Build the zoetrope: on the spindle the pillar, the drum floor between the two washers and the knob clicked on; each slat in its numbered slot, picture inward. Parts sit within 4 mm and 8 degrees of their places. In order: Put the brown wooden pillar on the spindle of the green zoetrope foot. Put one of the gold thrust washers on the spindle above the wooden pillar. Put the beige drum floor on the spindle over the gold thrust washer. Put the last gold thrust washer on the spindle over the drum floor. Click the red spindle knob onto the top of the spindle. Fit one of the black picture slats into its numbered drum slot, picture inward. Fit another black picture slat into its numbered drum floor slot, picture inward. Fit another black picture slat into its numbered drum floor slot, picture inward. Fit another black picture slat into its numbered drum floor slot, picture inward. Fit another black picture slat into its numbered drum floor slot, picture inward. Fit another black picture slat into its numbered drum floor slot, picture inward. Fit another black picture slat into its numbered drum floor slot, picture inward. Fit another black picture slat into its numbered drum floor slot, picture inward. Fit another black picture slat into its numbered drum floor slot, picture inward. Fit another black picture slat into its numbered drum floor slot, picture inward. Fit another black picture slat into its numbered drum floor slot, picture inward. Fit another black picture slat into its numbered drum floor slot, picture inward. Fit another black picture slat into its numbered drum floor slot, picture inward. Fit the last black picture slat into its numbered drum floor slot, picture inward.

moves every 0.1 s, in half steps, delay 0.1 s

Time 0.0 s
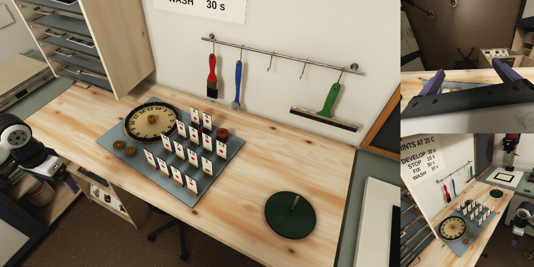C548 R388656343500600500405500532110e342620269

hold
B504500500
B514499500
B527497500
B540496501
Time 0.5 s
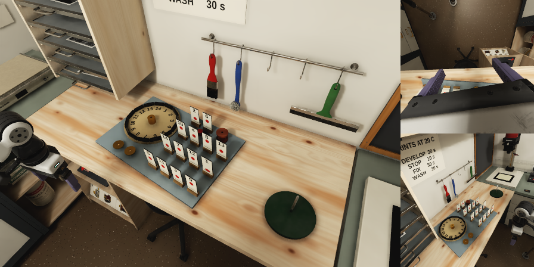C548 R389655346500600500405500532110e342620271

B551495501
B558495501
B561494500
B561494500
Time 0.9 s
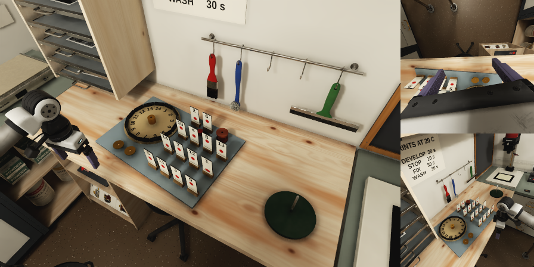C548 R400656370500600500405500532110e354620296

B558495501
B551495501
B542496501
B531497500
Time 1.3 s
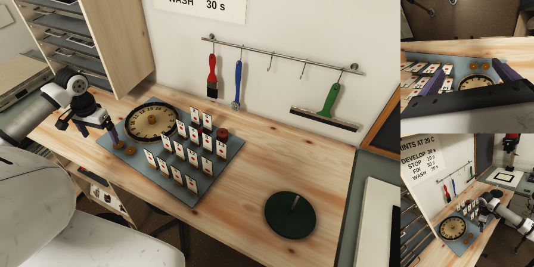C548 R408656390500600500405500532110e361620313

B518498500
hold
hold
hold
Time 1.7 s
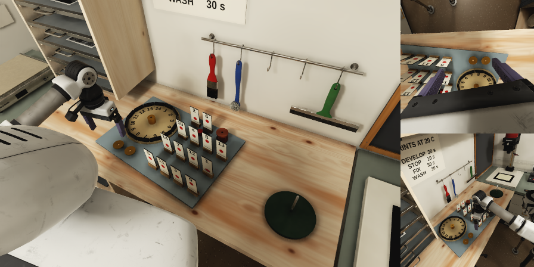C548 R411656396500600500405500532110e365620322

hold
hold
hold
hold
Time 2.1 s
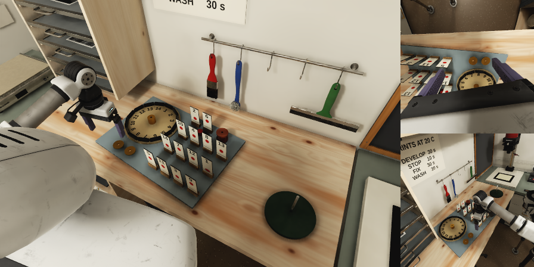C548 R411656395500600500405500532110e365620321

R513504505500500500462
R533508511
R562514521
R589520529
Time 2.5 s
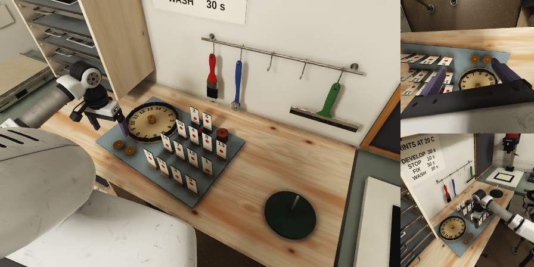C548 R418657398500600500405500532092e367620326

R609526537
R618528541
R621528544e562486593
R619528547
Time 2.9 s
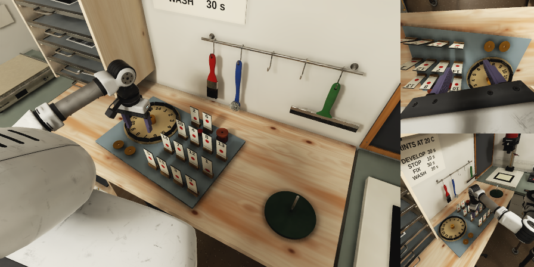C548 R443663406500600500405500532072e378617346

R620530549502498500500
R620530549502496500500
R622528548502492500500
R623528544500488500500
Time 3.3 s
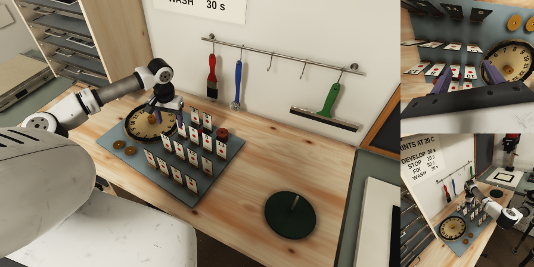C548 R466669415500600500405500530072e391617360

R624530542502484500500
R624532540502484500500
R621536536502486498500
R614542532502486498500
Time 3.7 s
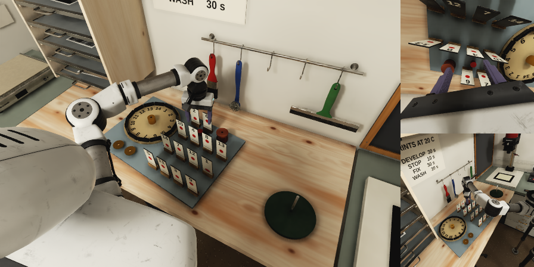C548 R496677425499600499402500518072e419621378

R594548526502490500500
R572552519502494500500
R542550513
R518544506
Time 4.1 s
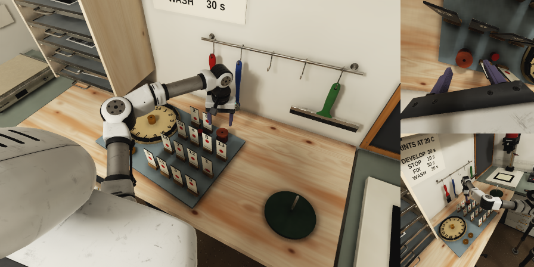C548 R512688428499600500401499513072e434628384

R505534503
R502522500
R500512500
R498506500
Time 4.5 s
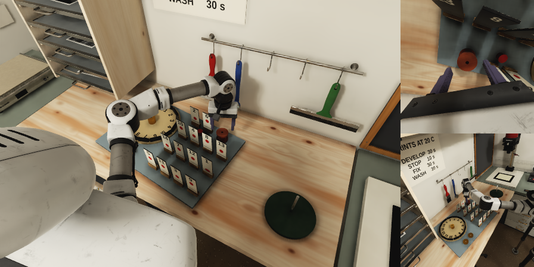C548 R513693429500600500401500513072e434630385

hold
hold
hold
R500512498
R500524498
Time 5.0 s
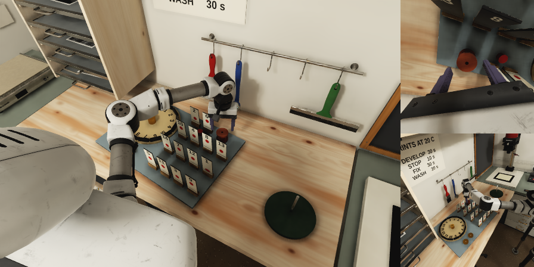C548 R513694429500600500401500513072e434631385

R500532498e500508502
R500532498
R500522498
R500510500
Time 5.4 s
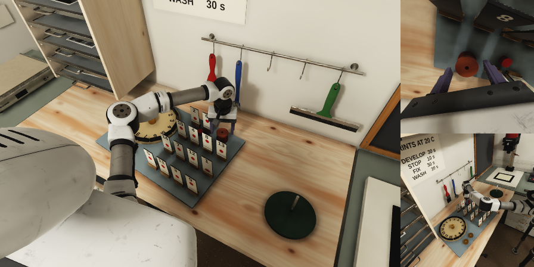C548 R513700428500600500401500513072e434632385

R500504500
hold
R500500500500500500460
R500500500500500500460
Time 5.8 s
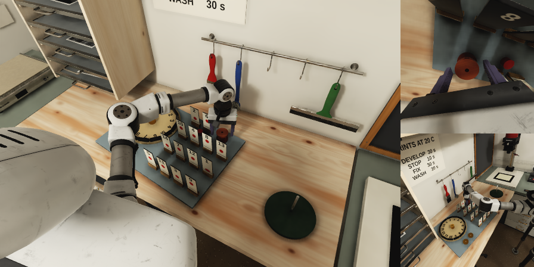C548 R513701428500600500401500513072e434633385

R500500500500500500460
R500500500500500500460
R500500500500500500460
R500500500500500500490
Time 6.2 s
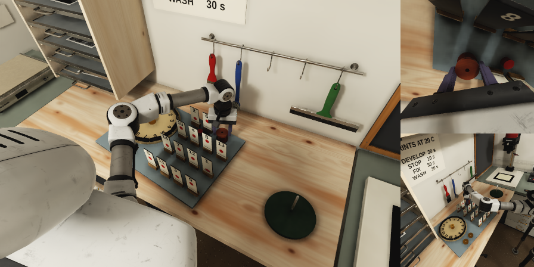C548 R513701428500600500401500513051e434633385

R500500500500500500490
R500500500500500500490
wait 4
R500484500
R505466493
R520448469
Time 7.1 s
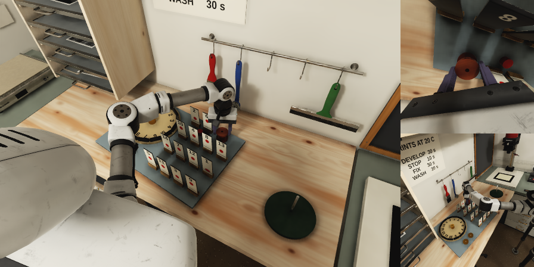C548 R513699428500600500401500513051e434633385

R536440441
R551438417
R560444400
R564450393
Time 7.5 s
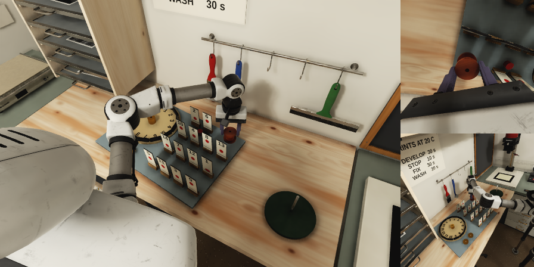C548 R521686414500600501401500513051e436625383

R565454389e539488499
R565454389e545494500
R565454389
R565452389e563490496
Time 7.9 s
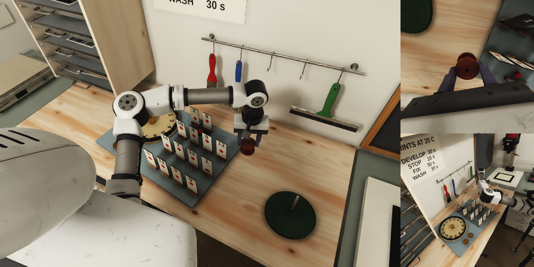C548 R537674387500600501401500513051e447619382

R563454389e569500497
R564456391
R562460394
R556468403
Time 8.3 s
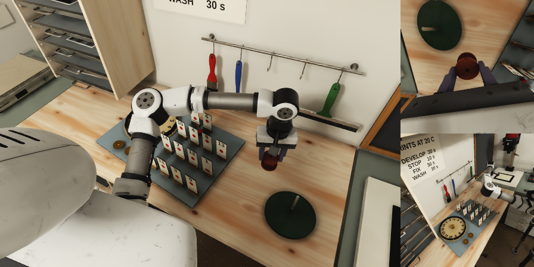C548 R549666366500600501401499513051e459618381

R545480420
R533500445e543510492
R521516467e532532505
R509522484e516530509
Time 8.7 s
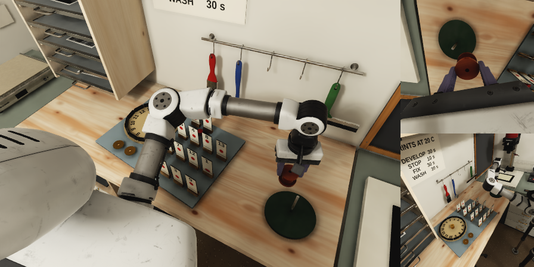C548 R558664350500600500401500513051e473617377

R503520495
R500512500
R500506500
hold
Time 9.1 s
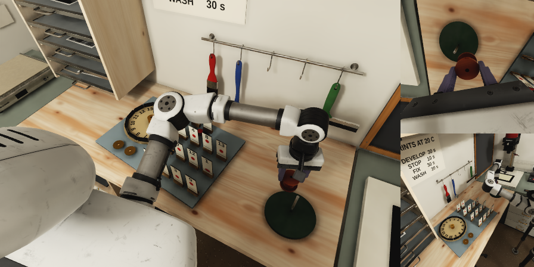C548 R559667349500600500401500513051e474620378

hold
hold
R506502492
R515504484500498502500
R525510474
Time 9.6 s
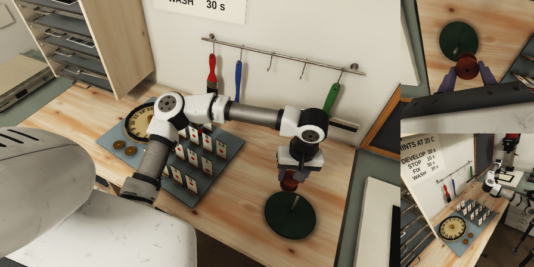C548 R559667349500600500401500513051e475620378

R532512468
R525514474
R515512484
R505512495
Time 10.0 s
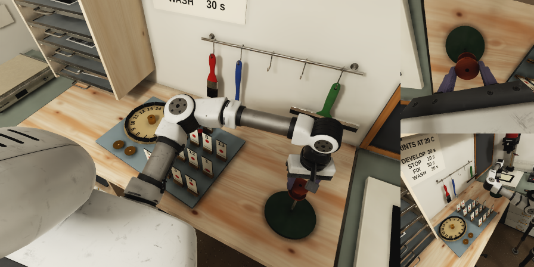C548 R565670342499600501401499512051e482621375

R502510498
R500510500
R500512500
R500522500
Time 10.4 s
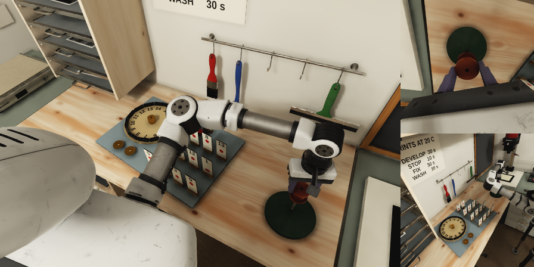C548 R566672342499600501401499512051e483622375

R500534500
R498552500
R498566500
R500574500
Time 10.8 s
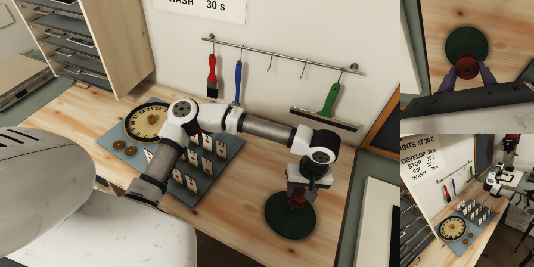C548 R565681342499600500401499512051e483627377

R500572500
R500560500
R500542500
R500524500
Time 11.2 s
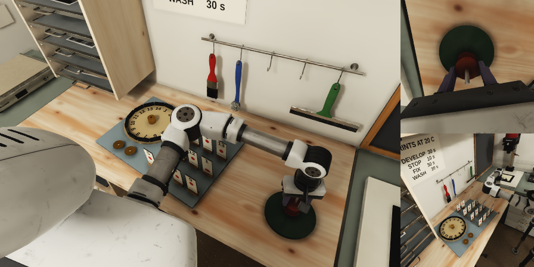C548 R566695342499600500401499512051e484632378

R500510500502502500521
hold
R500500500500500500500
hold
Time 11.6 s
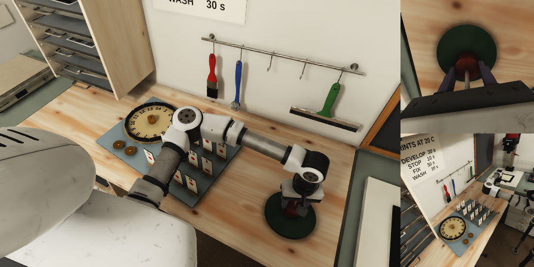C548 R566698342499600501401499513051e484633378

hold
hold
hold
hold
R500486500498500498500
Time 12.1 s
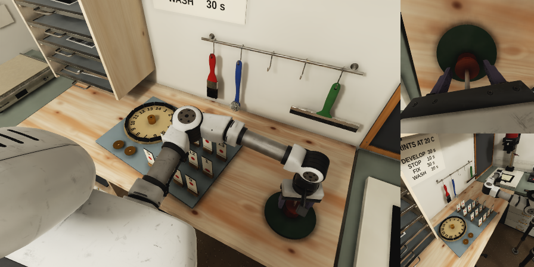C548 R566698342499600501401499512072e484633378

R500466500
R497434503
R491408504500500500494
R469400515
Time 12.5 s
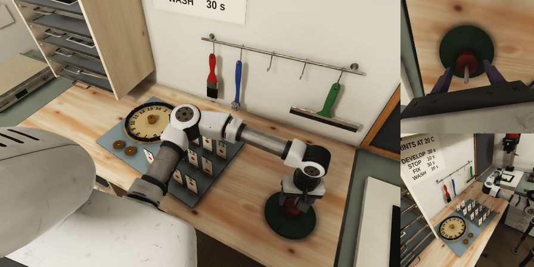C548 R565688342500600500401500512072e481627378

R443406527
R417428541500498500500
R399450552
R388472558498498502500
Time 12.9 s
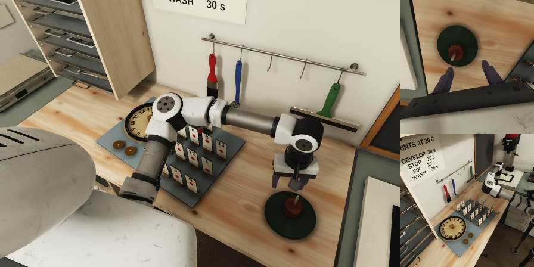C548 R554671348500600500401500512066e470621380

R384490559498496502500
R383502561
R383510561500496500500
R385514563500494500500
